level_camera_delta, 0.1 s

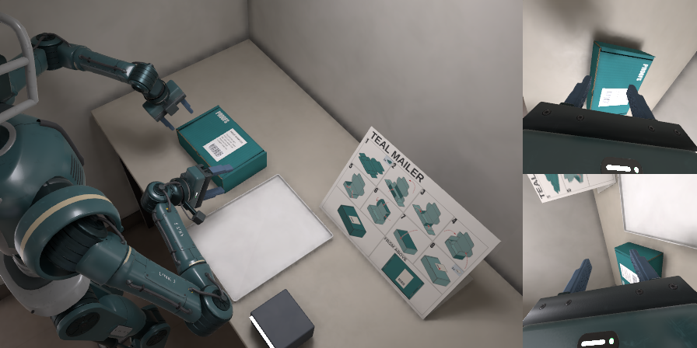R -118 1054 743, 71 44 55, -35 90 -28, 69. L -259 1067 980, 29 94 19, 74 -35 58, 64. Base. Camera 1234, -1 81 59, 100 2 0

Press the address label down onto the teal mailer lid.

R500500500500500500500 L463484520502500502506 B500500500
